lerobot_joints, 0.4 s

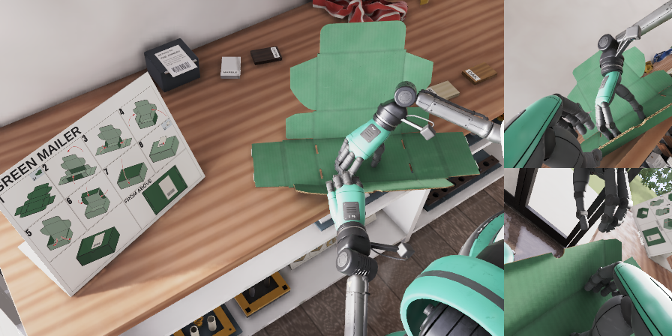R joints 24 35 -24 95 72 -80 -58, 448 -166 867, 1 0 -100, 16 99 0, 66, tips 14 5 125, 20 83 125, 4 89 125, -13 90 121, -27 92 108. L joints 2 31 -44 119 -12 -14 35, 400 -51 927, 51 -51 -69, -53 45 -72, 29, tips 15 -25 124, 21 -69 126, 4 -70 125, -13 -68 122, -28 -71 110. Torso joints 323. Base. Camera 18 594 1924, 46 -42 -78, -68 -73 -1
{"right_j1.pos": 23.8, "right_j2.pos": 35.2, "right_j3.pos": -23.8, "right_j4.pos": 95.1, "right_j5.pos": 71.6, "right_j6.pos": -79.8, "right_j7.pos": -58.2, "right_grip.pos": 69, "right_thumb_x.pos": 14.4, "right_thumb_y.pos": 4.6, "right_thumb_z.pos": 124.5, "right_index_x.pos": 20.2, "right_index_y.pos": 82.6, "right_index_z.pos": 125.3, "right_middle_x.pos": 3.8, "right_middle_y.pos": 89.3, "right_middle_z.pos": 124.8, "right_ring_x.pos": -12.6, "right_ring_y.pos": 89.8, "right_ring_z.pos": 121.3, "right_little_x.pos": -27.5, "right_little_y.pos": 91.8, "right_little_z.pos": 108.3, "left_j1.pos": 1.6, "left_j2.pos": 31.3, "left_j3.pos": -44.0, "left_j4.pos": 119.3, "left_j5.pos": -11.6, "left_j6.pos": -14.5, "left_j7.pos": 35.1, "left_grip.pos": 30, "left_thumb_x.pos": 15.2, "left_thumb_y.pos": -25.1, "left_thumb_z.pos": 124.5, "left_index_x.pos": 21.1, "left_index_y.pos": -69.0, "left_index_z.pos": 125.5, "left_middle_x.pos": 4.0, "left_middle_y.pos": -69.6, "left_middle_z.pos": 125.3, "left_ring_x.pos": -12.8, "left_ring_y.pos": -68.4, "left_ring_z.pos": 121.7, "left_little_x.pos": -27.6, "left_little_y.pos": -71.0, "left_little_z.pos": 109.6, "t1.pos": 323.4, "forward.pos": 0.0, "left.pos": 0.0, "turn_left.pos": 0.0}

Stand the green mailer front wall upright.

{"right_j1.pos": 24.2, "right_j2.pos": 37.1, "right_j3.pos": -22.1, "right_j4.pos": 96.5, "right_j5.pos": 73.5, "right_j6.pos": -81.9, "right_j7.pos": -57.8, "right_grip.pos": 73, "right_thumb_x.pos": 14.9, "right_thumb_y.pos": 4.2, "right_thumb_z.pos": 124.7, "right_index_x.pos": 21.2, "right_index_y.pos": 88.8, "right_index_z.pos": 125.3, "right_middle_x.pos": 4.1, "right_middle_y.pos": 88.1, "right_middle_z.pos": 125.2, "right_ring_x.pos": -12.6, "right_ring_y.pos": 89.9, "right_ring_z.pos": 121.2, "right_little_x.pos": -27.5, "right_little_y.pos": 91.0, "right_little_z.pos": 108.6, "left_j1.pos": 29.4, "left_j2.pos": 42.2, "left_j3.pos": -65.0, "left_j4.pos": 105.8, "left_j5.pos": 13.1, "left_j6.pos": 1.1, "left_j7.pos": 46.4, "left_grip.pos": 22, "left_thumb_x.pos": 14.7, "left_thumb_y.pos": -27.6, "left_thumb_z.pos": 124.6, "left_index_x.pos": 21.1, "left_index_y.pos": -66.2, "left_index_z.pos": 126.0, "left_middle_x.pos": 4.0, "left_middle_y.pos": -66.6, "left_middle_z.pos": 125.8, "left_ring_x.pos": -12.8, "left_ring_y.pos": -66.5, "left_ring_z.pos": 121.7, "left_little_x.pos": -27.5, "left_little_y.pos": -68.6, "left_little_z.pos": 109.6, "t1.pos": 323.4, "forward.pos": 0.0, "left.pos": 0.0, "turn_left.pos": 0.0}
